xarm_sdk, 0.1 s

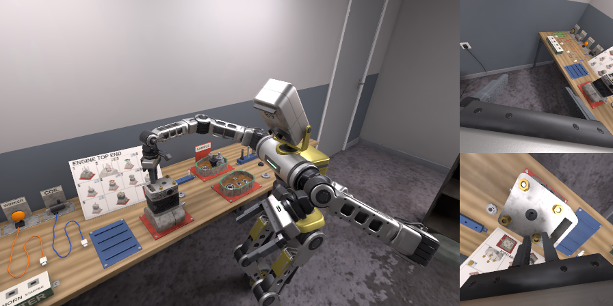R 565 -269 237, 0 0 -100, 44 90 0, 23. L 404 347 422, 80 -17 -58, -21 -98 0, 110. Base. Camera 633 729 893, -36 -80 -47, -92 39 4
right.set_servo_cartesian([565.0, -269.3, 236.6, 179.8, 0.0, 153.8])
right.set_gripper_position(179)
left.set_servo_cartesian([404.1, 346.5, 422.0, 179.5, -54.9, -11.6])
left.set_gripper_position(850)
base.move(0.0, 0.0, 0.0)

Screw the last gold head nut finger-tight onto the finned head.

right.set_servo_cartesian([565.1, -269.1, 236.6, 179.8, 0.0, 153.8])
right.set_gripper_position(1)
left.set_servo_cartesian([404.2, 346.5, 422.0, 179.5, -54.9, -11.6])
base.move(-0.2, 0.0, 0.0)
